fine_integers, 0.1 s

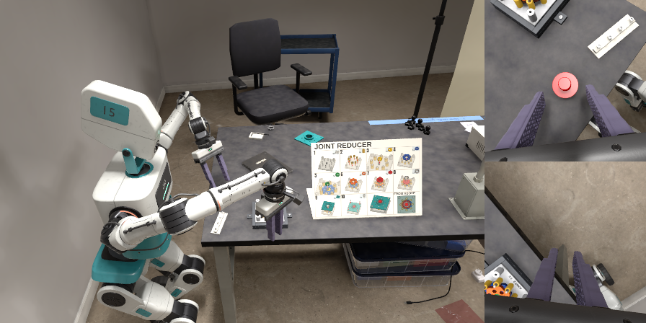R 555 -195 121, 0 0 -100, -69 -73 0, 25. L 338 144 78, 29 -29 -91, -70 -71 0, 66. Base. Camera 522 -1004 990, -6 82 -57, 100 3 -6
55461,-19532,12090,-29167,11632,37,2463,33823,14401,7810,27069,-11034,5789,6570,0,0,0

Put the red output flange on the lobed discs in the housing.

55451,-19521,12066,-29189,11603,38,2463,33988,14238,7702,27095,-11020,5736,6570,-17,1,-1
